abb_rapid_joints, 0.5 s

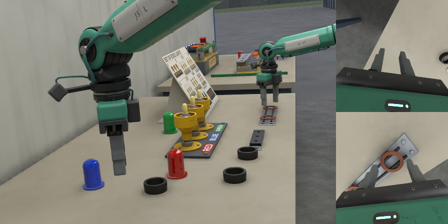R joints 95 97 -106 91 -91 79 -152, 406 -706 41, 0 0 -100, -55 -83 0, 66. L joints -43 134 28 94 121 -67 45, 603 405 182, 0 1 -100, 36 -93 -1, 34. Torso joints 589. Base. Camera 297 1076 442, 29 -93 -23, -96 -28 -8
T_ROB_R: MoveAbsJ [95.1,96.8,-105.9,91.0,-90.9,78.9,-152.1], vmax, fine, tool0;
T_ROB_R: g_MoveTo 66.1;
T_ROB_L: MoveAbsJ [-43.2,134.2,28.4,93.9,121.2,-67.3,45.3], vmax, fine, tool0;
T_ROB_L: g_MoveTo 34.2;
Set_torso [588.7];
Set_base [0.0,0.0,0.0];

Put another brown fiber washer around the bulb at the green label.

T_ROB_R: MoveAbsJ [93.7,96.4,-107.0,90.8,-90.7,76.3,-152.0], vmax, fine, tool0;
